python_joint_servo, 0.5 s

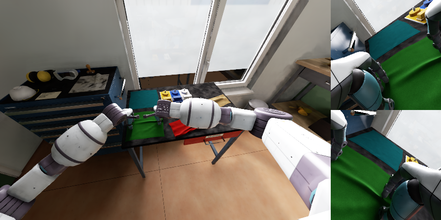R joints 83 38 -80 110 28 -77 75, 706 -54 819, 1 0 -100, 100 0 1, 27, tips 22 35 151, 30 76 153, 6 89 153. L joints 60 39 -49 112 23 -80 52, 707 137 821, 0 0 -100, -100 1 0, 36, tips 21 -29 154, 30 -94 155, 6 -77 154. Torso joints 465. Base. Head -10 45. Camera 203 -14 1427, 70 -12 -71, -17 -99 0
right.servo_j([1.451, 0.665, -1.398, 1.918, 0.484, -1.344, 1.306])
right.gripper.move(0.027)
right.move_thumb(0.022, 0.035, 0.151)
right.move_index(0.030, 0.076, 0.153)
right.move_middle(0.006, 0.089, 0.153)
left.servo_j([1.039, 0.676, -0.849, 1.952, 0.408, -1.397, 0.901])
left.gripper.move(0.036)
left.move_thumb(0.021, -0.029, 0.154)
left.move_index(0.030, -0.094, 0.155)
left.move_middle(0.006, -0.077, 0.154)
torso.move(0.465)
base.move(0.000, 0.000, 0.000)
head.move(-0.173, 0.787)

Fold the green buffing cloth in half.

right.servo_j([1.449, 0.662, -1.400, 1.914, 0.487, -1.344, 1.304])
right.gripper.move(0.026)
right.move_thumb(0.021, 0.037, 0.153)
right.move_index(0.030, 0.081, 0.154)
right.move_middle(0.006, 0.083, 0.155)
left.servo_j([1.038, 0.675, -0.851, 1.945, 0.407, -1.395, 0.898])
left.gripper.move(0.030)
left.move_thumb(0.021, -0.030, 0.154)
left.move_index(0.030, -0.092, 0.155)
left.move_middle(0.006, -0.068, 0.155)
head.move(-0.171, 0.785)
